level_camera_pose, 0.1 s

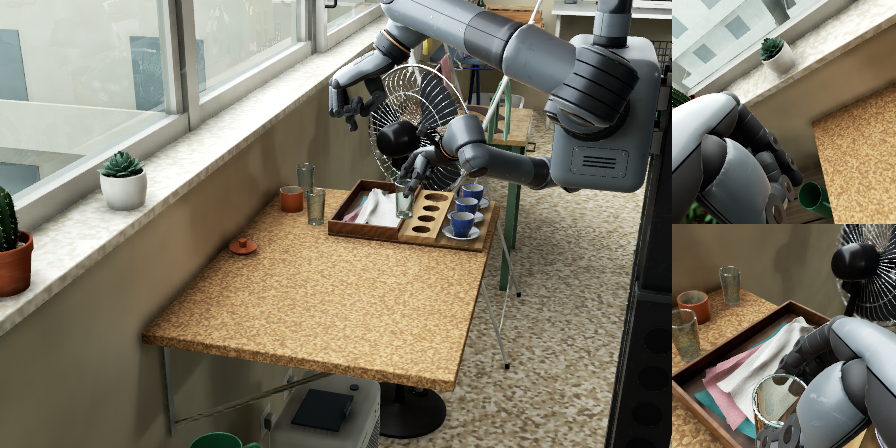R 165 660 1795, -50 87 -4, -7 0 100, 41, tips 17 16 123, 26 74 125, 6 74 124, -14 43 56. L 31 384 1355, 0 100 1, 100 0 -2, 0, tips 23 -44 81, 23 -47 124, 6 -44 75, -13 -40 67. Base. Camera 794, 0 39 92, 100 0 0
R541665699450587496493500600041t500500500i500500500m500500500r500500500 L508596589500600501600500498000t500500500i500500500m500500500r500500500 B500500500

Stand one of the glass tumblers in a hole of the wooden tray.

R549668698451587496493500600026t501513498i499493499m500493498r500499500 Lm500500501r500501501
